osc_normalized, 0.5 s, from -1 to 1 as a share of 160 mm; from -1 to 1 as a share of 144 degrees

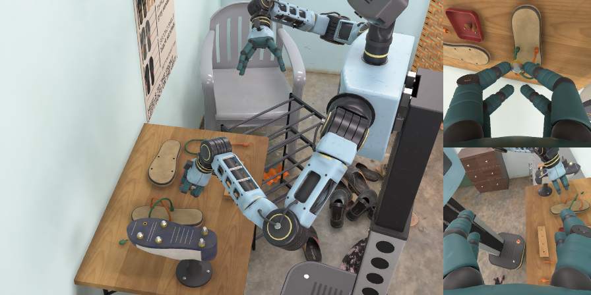R 389 -102 418, -30 81 -51, 95 24 -19, 112, tips 19 -66 131, 19 66 131, -19 66 131, -19 -66 131. L 493 245 177, 45 -9 -89, -23 95 -21, 15, tips 19 15 131, 19 -16 131, -19 -12 130, -19 13 130. Base. Camera -13 1266 1341, 27 -70 -66, -93 -37 0

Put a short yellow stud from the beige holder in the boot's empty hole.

[0.001, 0.003, 0.000, 0.000, 0.000, 0.000, -1.00, 0.000, 0.000, 0.000, 0.000, 0.000, 0.000, 0.000, 0.000, 0.000, 0.000, 0.000, 0.000, 0.252, 0.658, 0.259, -0.017, 0.081, 0.133, 1.00, 0.000, 0.000, 0.000, 0.000, 0.000, 0.000, 0.000, 0.000, 0.000, 0.000, 0.000, 0.000, 0.000, 0.000, 0.000]
